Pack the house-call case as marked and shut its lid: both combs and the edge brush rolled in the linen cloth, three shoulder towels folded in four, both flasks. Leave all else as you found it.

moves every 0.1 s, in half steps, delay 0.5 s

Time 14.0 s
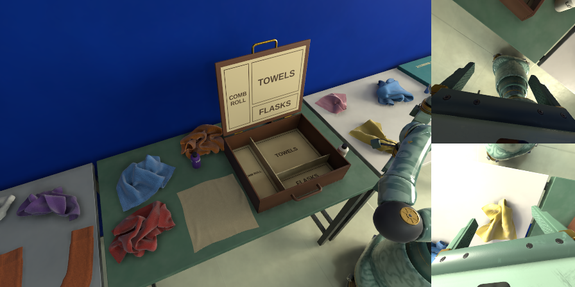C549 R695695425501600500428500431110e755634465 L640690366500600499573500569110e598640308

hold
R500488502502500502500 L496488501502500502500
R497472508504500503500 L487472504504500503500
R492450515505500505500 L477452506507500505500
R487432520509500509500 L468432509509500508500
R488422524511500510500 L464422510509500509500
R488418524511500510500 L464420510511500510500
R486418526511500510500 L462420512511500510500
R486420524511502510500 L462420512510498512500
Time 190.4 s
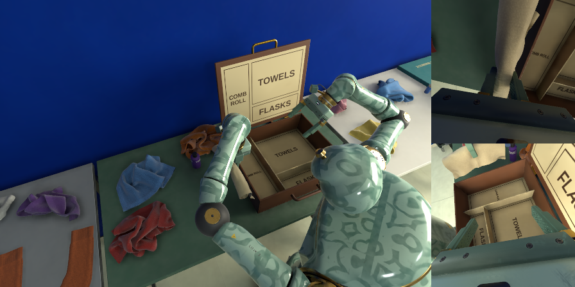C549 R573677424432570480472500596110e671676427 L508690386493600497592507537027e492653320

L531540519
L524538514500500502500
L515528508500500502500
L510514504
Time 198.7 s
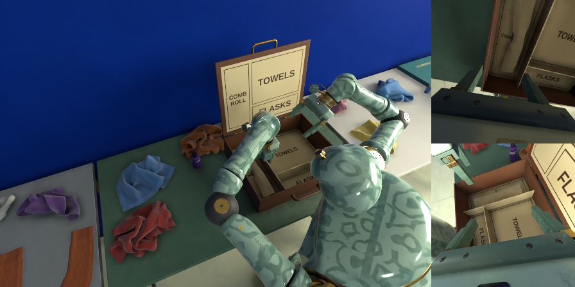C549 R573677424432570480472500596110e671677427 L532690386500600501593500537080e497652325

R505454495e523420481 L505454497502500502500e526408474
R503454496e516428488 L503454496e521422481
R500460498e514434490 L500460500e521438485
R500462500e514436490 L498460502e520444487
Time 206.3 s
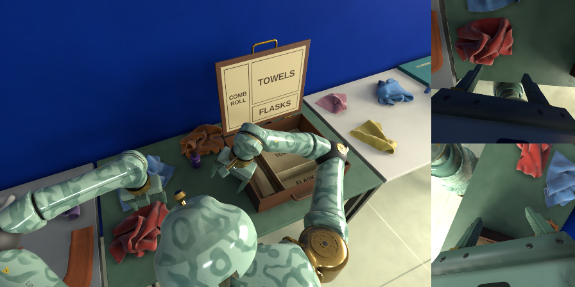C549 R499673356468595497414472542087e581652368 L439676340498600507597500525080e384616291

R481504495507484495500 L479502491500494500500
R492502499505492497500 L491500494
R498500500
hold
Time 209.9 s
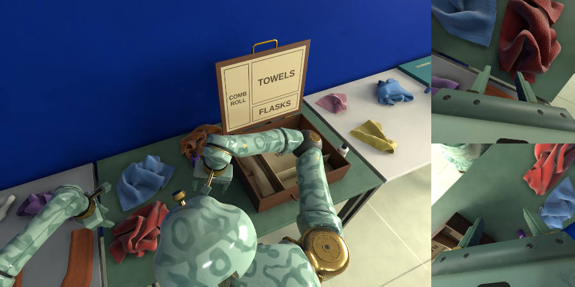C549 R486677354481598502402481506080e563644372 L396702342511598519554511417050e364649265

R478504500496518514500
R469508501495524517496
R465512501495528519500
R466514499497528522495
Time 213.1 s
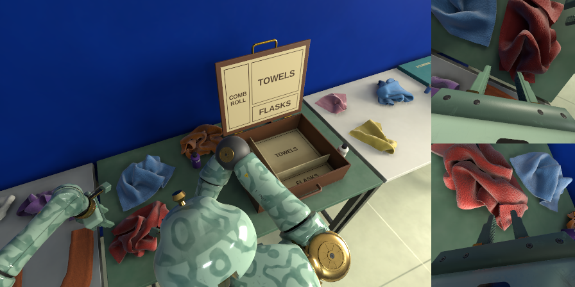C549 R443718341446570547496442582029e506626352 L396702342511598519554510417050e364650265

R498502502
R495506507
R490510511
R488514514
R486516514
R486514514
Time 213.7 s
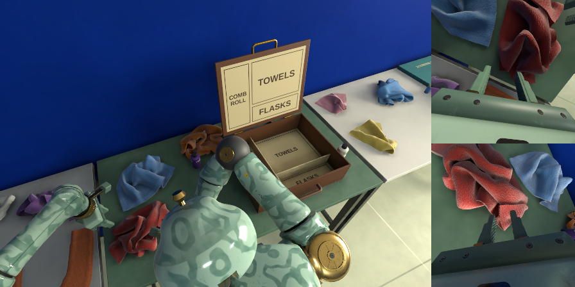C549 R443718341446570547496442582029e506626352 L396702342511598519555510417050e364650265

R488512510
R492508509
R495504503
hold
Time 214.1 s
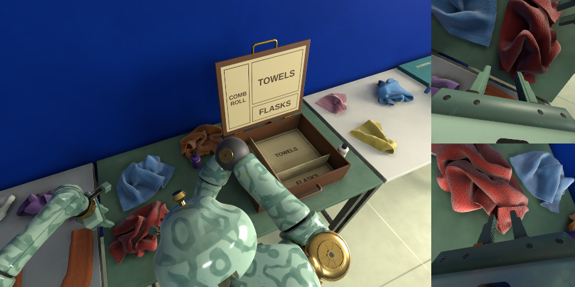C549 R441721344446570547497442582029e505629352 L396702342511598519555510417050e364650265

hold
hold
R502498500500500500494
hold
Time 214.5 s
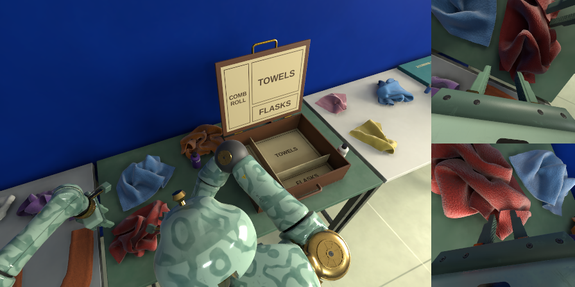C549 R438723346446570547496442582029e505632353 L396702342511598519554510417050e364650265

hold
hold
hold
hold
hold
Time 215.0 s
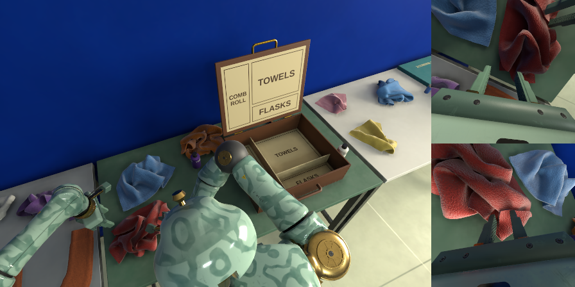C549 R438724346446570547496442582023e505632353 L396702342511598519554510417050e364650265

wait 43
R500500498500500500492
hold
hold
hold
R500498500500500500494
hold
hold
hold
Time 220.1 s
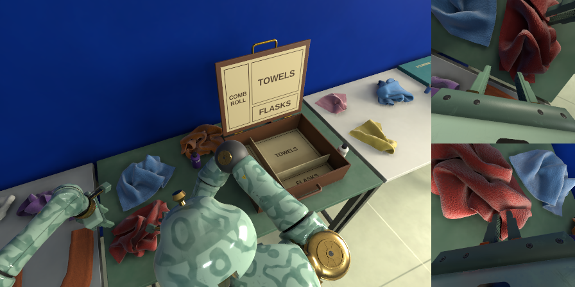C549 R438724346446570547496442582015e505632353 L396702342511598519554510417050e364650265

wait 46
R502500498500500500495
hold
hold
R500498500
hold
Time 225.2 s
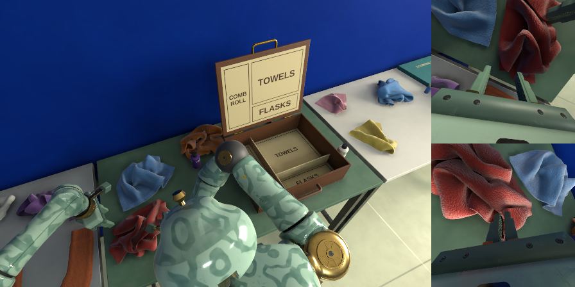C549 R438724346446570547496442582008e505632353 L396702342511598519554510417050e364650265

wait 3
R504490501
R510482504
R515472508
R518464511e520464501
R520460511e526464504
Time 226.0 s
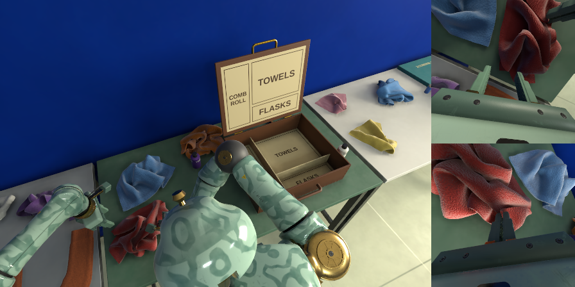C549 R438724346446570547496443582003e505632353 L396702342511598519554510417050e364650265

R521462509e526466502
R517470509e524472504
R511478508e518482503
R506488503
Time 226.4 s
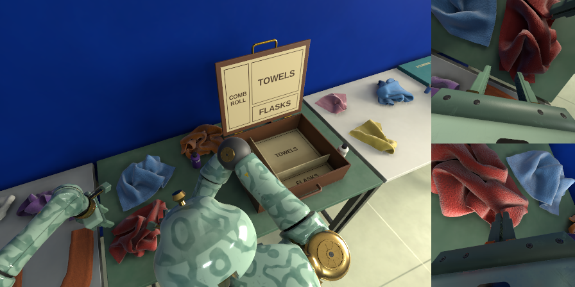C549 R440720347446570547496443582003e508629354 L396702342511598519554510417050e364650265

hold
hold
R500498500
R502498500
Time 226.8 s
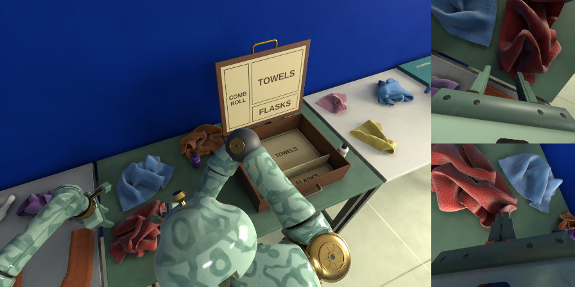C549 R444712350446570547496443582003e513622355 L396702342511598519554510417050e364650265

R507498507500498498500
R514498516499494496500
R520498527497490493500
R527498535496488489500
R531498537494486489500
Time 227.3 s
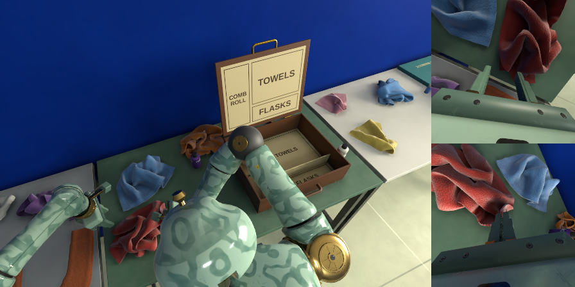C549 R444711350446570547496443582003e514620355 L396702342511598519554510417050e364650265

R531496535494486489500
R533498534496486489500
R533500532496486489500e552496516
R535500532494488487500e552502516
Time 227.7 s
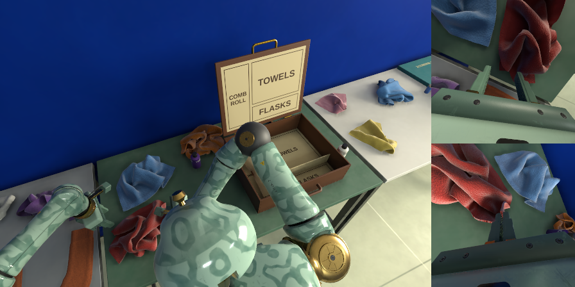C549 R448711355446573543490444582003e519619357 L396702342511598519554510417050e364650265

R538502530494488487500e548504514
R538502528494492489500e547504512
R538500528491498491500e545502509
R540502527489502490500e540502506
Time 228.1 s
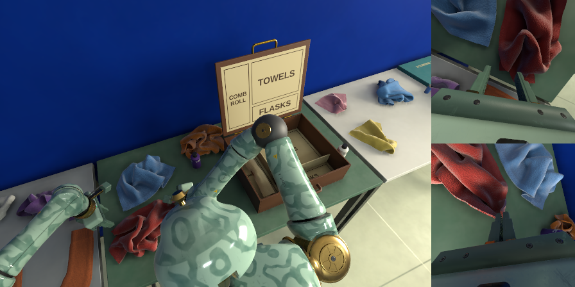C549 R454711362448578534477448582003e530617361 L396702342511598519554510417050e364650265

R542504527489502490500e541504507
R541506525489502490500e541512509
R543508525487502490500e541516509
R543508523487502490500e543520509
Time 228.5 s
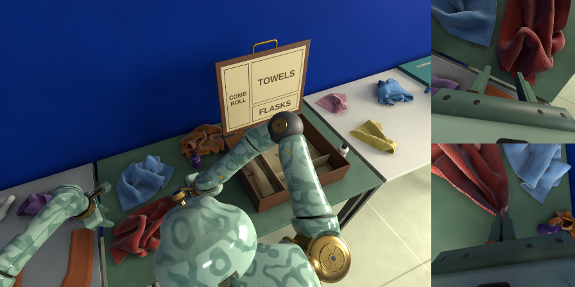C549 R462711369453584527467455583003e541617364 L396702342511598519554510417050e364650265

R543506521489502490500e541524509
R538506518491502491500e533524507
R527506510495500493500e526514504
R514504504
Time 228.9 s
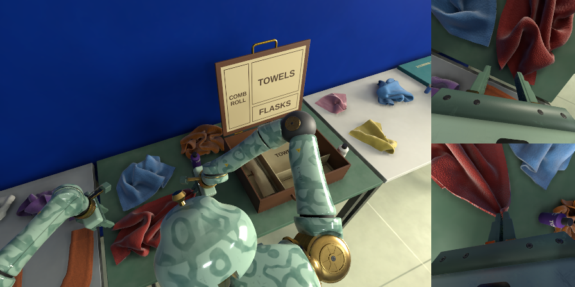C549 R471712375459589521465464587003e550619366 L396702342511598519555510417050e364650265

R504500501498500498500
hold
hold
hold
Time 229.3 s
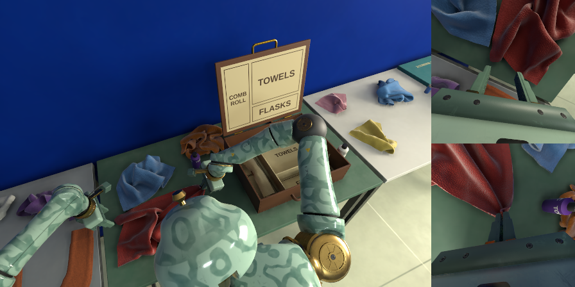C549 R479714379466593514464473589003e559624368 L396702342511598519554510417050e364649265

L498514510500502502497
L497532520498506502500
L497550530497508504496
L494560536497510506491
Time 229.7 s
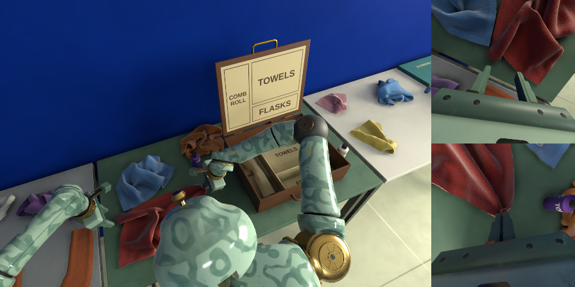C549 R480714379467593513464475590003e560625368 L396702342511598519555510417050e364650265

L494560536495510507500
L495556532495510507495
L496548524497510506500
L496542515497510506500
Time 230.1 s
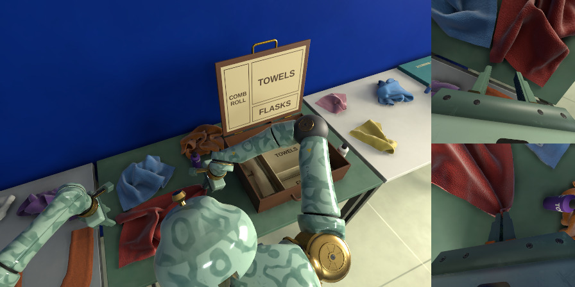C549 R480714379467593513464474590003e560624368 L396707345511598518552510415042e364651267

L497534506497506506500
L500528502499504504500
L500524500
L500520500
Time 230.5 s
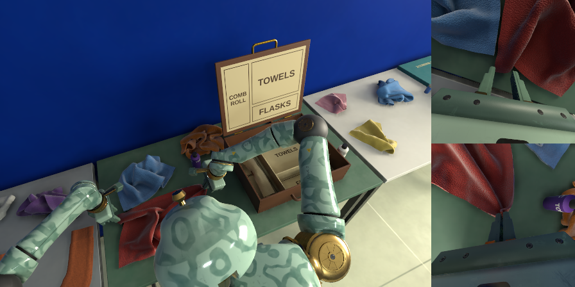C549 R480714379467593513464474590003e560624368 L395719352507599513545508411033e367656277

L500514498
L500508498500500500497
L500508498
hold
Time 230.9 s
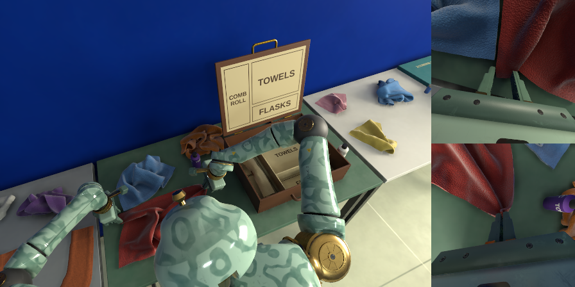C549 R480714379467593513464474590003e560624368 L394727354505599511540508409033e369660280

hold
hold
hold
L500506500500500502503
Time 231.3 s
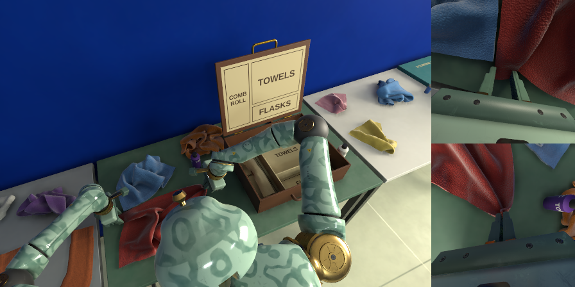C549 R480714379467593513464474590003e560624368 L394729354505599511540508409030e369661280

L500504500
hold
L500506498500500500497
hold
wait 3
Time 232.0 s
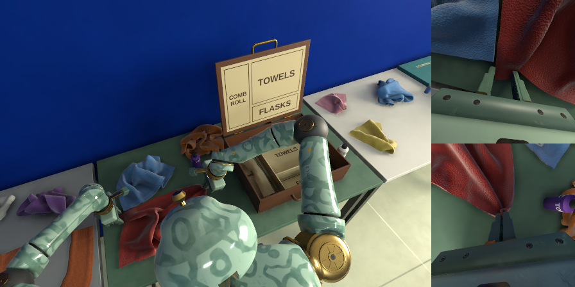C549 R480714379467593513464474590003e560625368 L394728354505599511540508409032e369661281

L498504500500498500496
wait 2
L500504498
L500504498502500502494
hold
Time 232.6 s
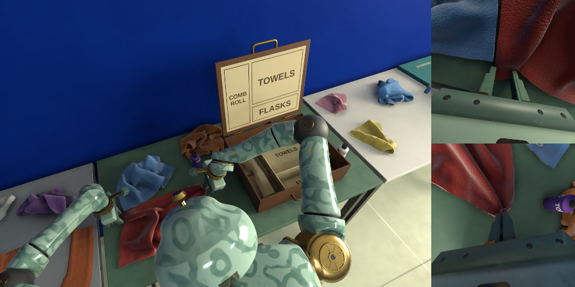C549 R480714379467593513464474590003e560625368 L394728354505599511540508409030e369661281

L498504500500500500497
hold
L500504500500500502496
L500504500500500502500
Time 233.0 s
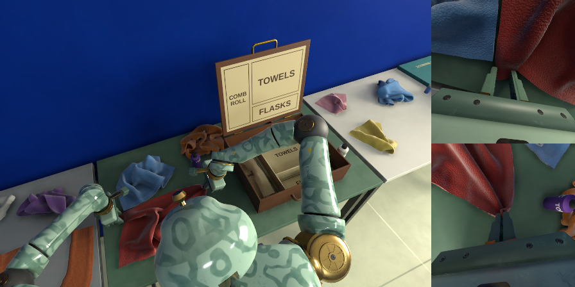C549 R480714379467593513464474590003e560625368 L394728354505599511541508409020e369661280

L500504500500500500497
hold
hold
L498504498500500502497
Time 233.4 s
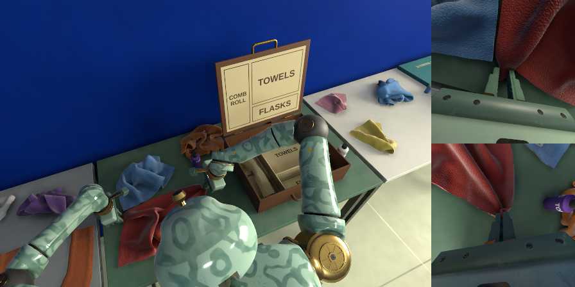C549 R480714379467593513464474590003e560624368 L394729354505599511540508409014e369661280

L500504498500500502497
L500504498500500500497
hold
L498504500500500500503
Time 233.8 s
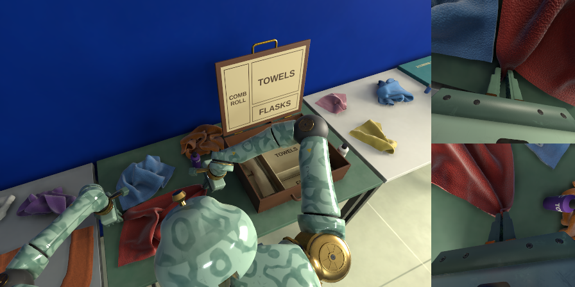C549 R480714379467593513464474590003e560624368 L394729354505599511540508409012e369661280

L498504500498500502495
hold
L500504498500500500500
hold
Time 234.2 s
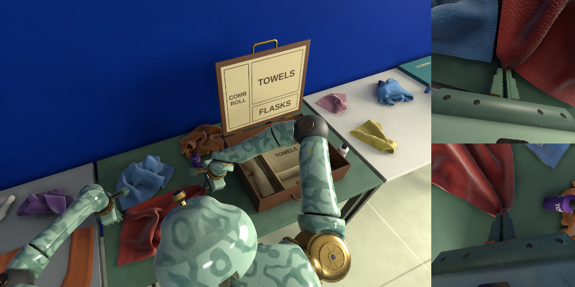C549 R480714379467593513464474590003e560625368 L394729354505599512540509409005e369661280

hold
hold
hold
hold
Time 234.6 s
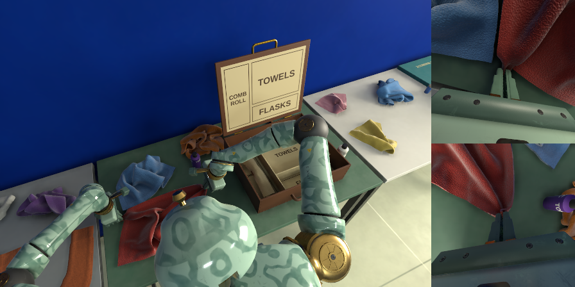C549 R480714379467593513464474590003e560624368 L394729354505599511540508409004e369661281

L500496498
L503488496
L507476495
L509466493
L509464491
L509464493
L509464493
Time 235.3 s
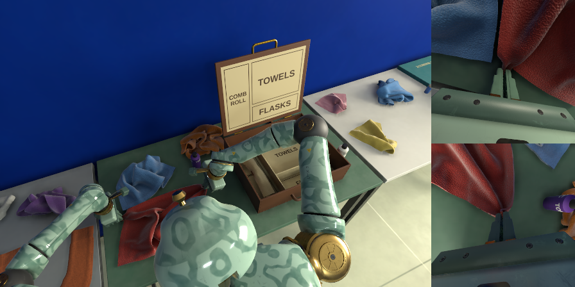C549 R480714379467593513464474590003e560625368 L394728354505599511540508409004e369661280

L509464493
L507472493
L505480497
L502490498
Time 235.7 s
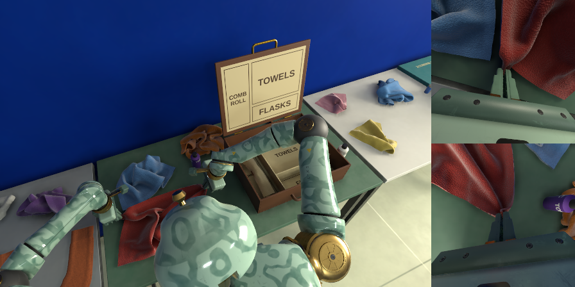C549 R480714379467593513464474590003e560624368 L396722353505599511540508409004e368658279

hold
hold
hold
R502486500502500500500e510502500 L503486496504500501500
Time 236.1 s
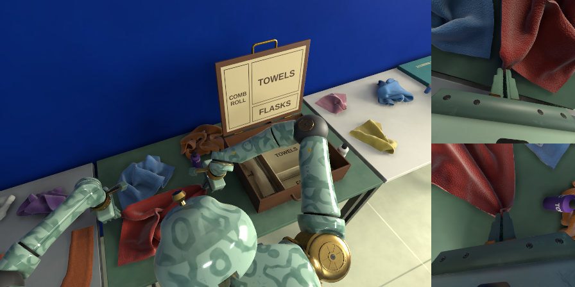C549 R480714379467593513464474590003e560624368 L398715351505599511540508409004e368655279

R504470501e519498497 L503470492506500501500
R508452499502502498500e519488493 L506452489510502502500
R508440499502502498500e520474487 L508440489512502502500
R510434500504500499500 L508434487512502502500
R511436498505500497500 L508434487512502504500e492470474
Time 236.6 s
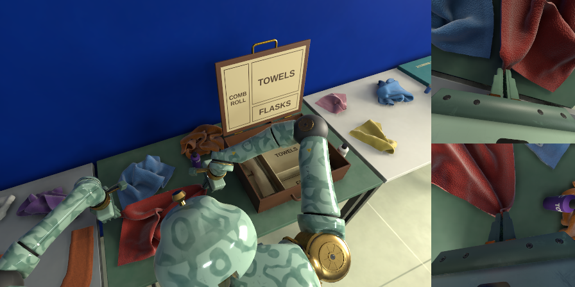C549 R480714379467593513464474590003e560624368 L398714351505599511540508409004e368655279

R511434498 L508434489514502504500
R511434496502502498500 L508436487514504502500
R513436496504502499500 L508434487514504502500
R512436498504500499500 L508434487512502502500
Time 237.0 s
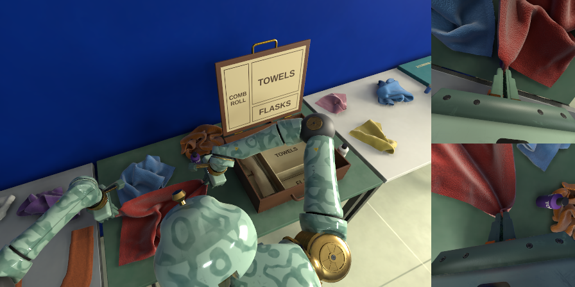C549 R481705380467593516464473589003e564622366 L399705350504598518539515409004e366651274

R512436498506500499500 L508434489512502504500
R512434498508500501500 L510434489512500504500
R513434496510500504500 L508434487510500504500
R515434494510500504500 L508434487510500504500
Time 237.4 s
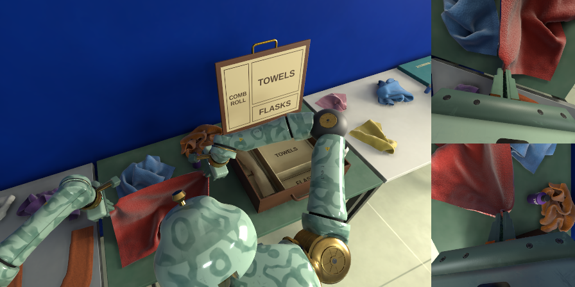C549 R484691379468593518465471589003e569614362 L401691347502596528537525410004e365645269

R515436492510500504500 L508436489510500504500
R515436492510500504500e527492482 L510436489510500504500
R518436491510500504500e529498484 L510436489510500504500
R520438489508500503500e528502488 L510434489510500504500
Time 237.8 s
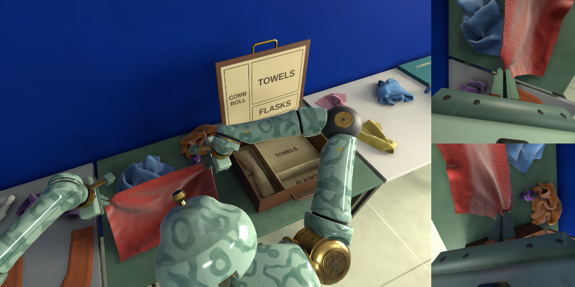C549 R486677379468592523465466587003e573609357 L402677345500593536535534413004e365641265

R520436489510500504500e526502488 L510434489510500504500
R520438489510500504500e524504490 L510438489510500504500
R516450490508500501500e517504493 L508450491507500505500
R511464494506500501500e511504496 L507462495506500503500
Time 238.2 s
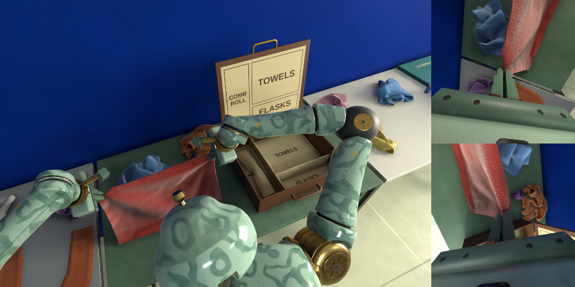C549 R489663378465589529466459585003e580605352 L404663343498590543534541415004e365635263

R507480497 L503480496
hold
hold
hold
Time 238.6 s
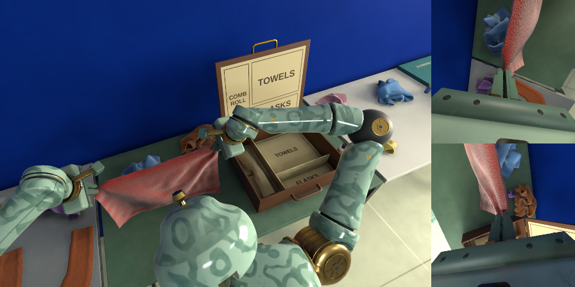C549 R494649376463586535467452582003e586606350 L406649340496587549533547418004e366630262

hold
hold
hold
hold
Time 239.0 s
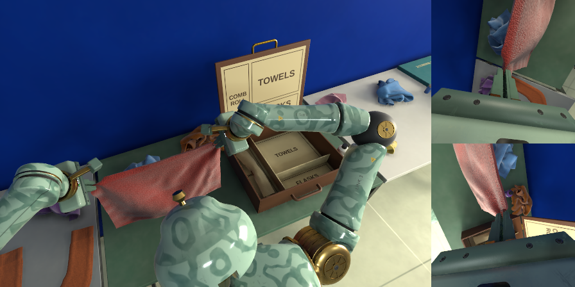C549 R495645375462585537467450580003e587606349 L407644340495586551533550420004e367628262

hold
hold
hold
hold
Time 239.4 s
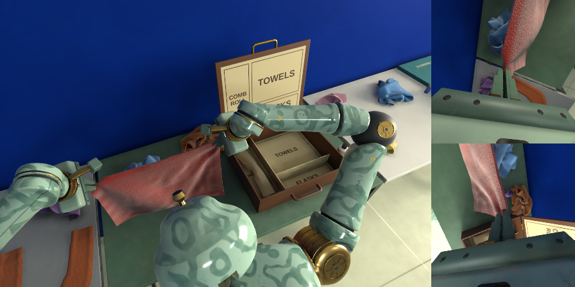C549 R495645375462585537467450580003e587606349 L407645340495586551533550420004e367628262

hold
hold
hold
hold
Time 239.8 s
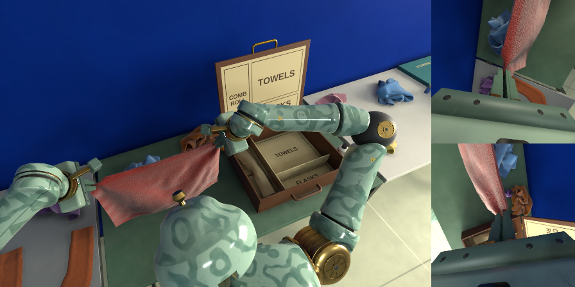C549 R495645375463585537467450580003e587606349 L407645340495586551533550420004e367628262

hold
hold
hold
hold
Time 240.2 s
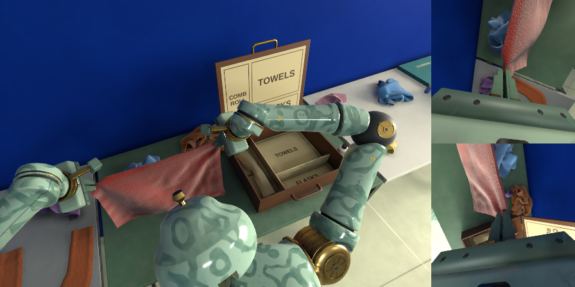C549 R495645375463585537467450580003e587606349 L407645340495586551533550420004e367628262

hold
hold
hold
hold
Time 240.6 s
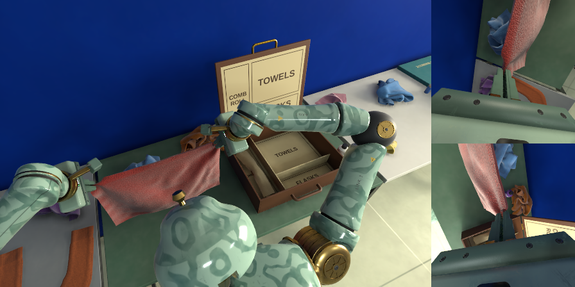C549 R495645375463585537467450580003e587606349 L407645340495586551533550420004e367628262

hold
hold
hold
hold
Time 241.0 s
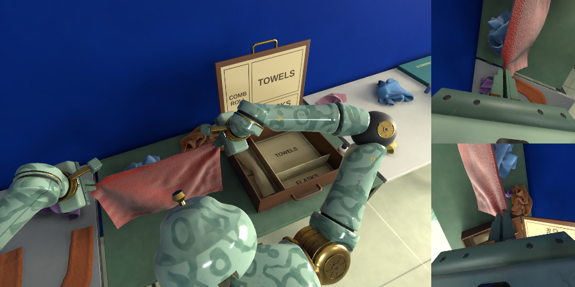C549 R495645375463585537467450580003e587606349 L407645340495586551533550420004e367628262

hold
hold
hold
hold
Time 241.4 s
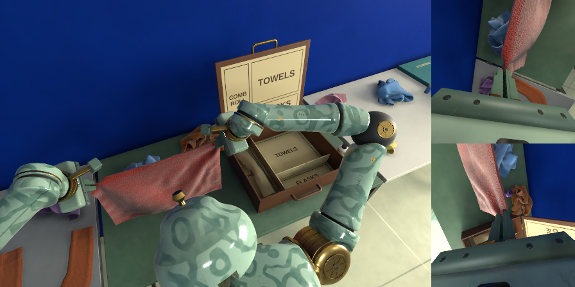C549 R495645375463585537467450580003e587606349 L407645340495586551533550420004e367628262

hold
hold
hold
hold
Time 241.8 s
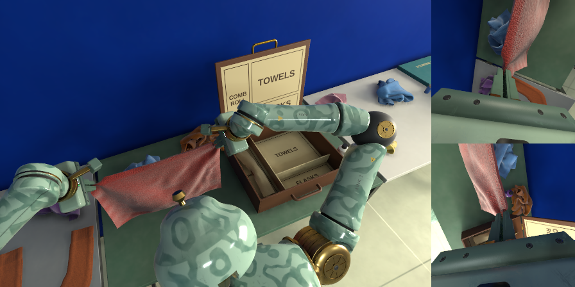C549 R495645375463585537467450580003e587606349 L407645340495586551533550420004e367628262

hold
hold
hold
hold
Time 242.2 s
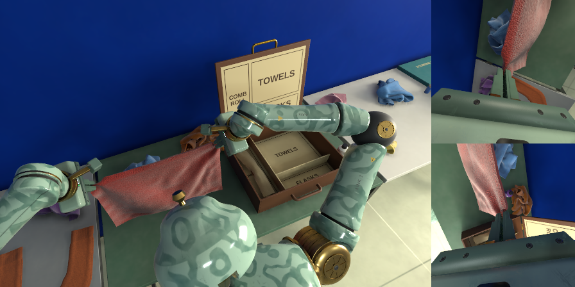C549 R495645375463585537467450580003e587606349 L407645340495586551533550420004e367628262

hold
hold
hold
L500498500
